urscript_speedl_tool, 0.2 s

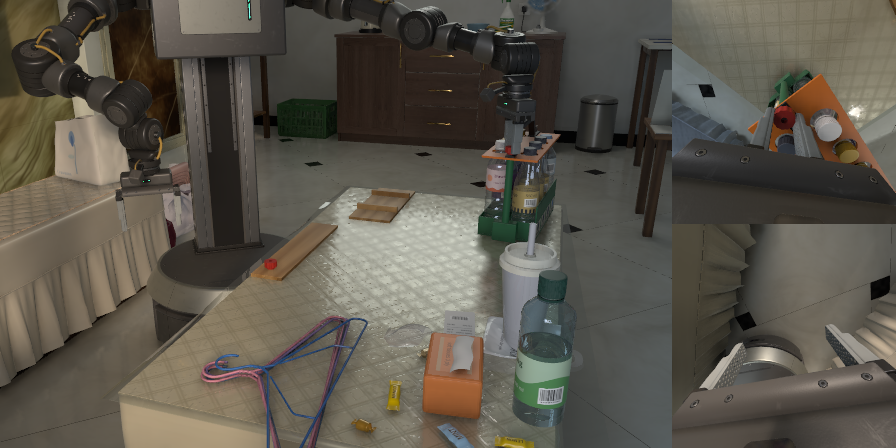R -433 484 1369, 0 100 0, -96 0 -29, 110. L 423 343 1490, 1 100 0, -18 0 98, 27. Base. Camera 584, 0 34 94, 100 1 0

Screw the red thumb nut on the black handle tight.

speedl(in_tool([0.000, 0.000, 0.000, 0.00, 0.00, 0.00]), a=5) # right
rq_move(0) # right
speedl(in_tool([-0.001, 0.002, 0.002, -0.02, 0.01, 2.07]), a=5) # left
rq_move(206) # left
set_base([0.000, 0.000, 0.00])
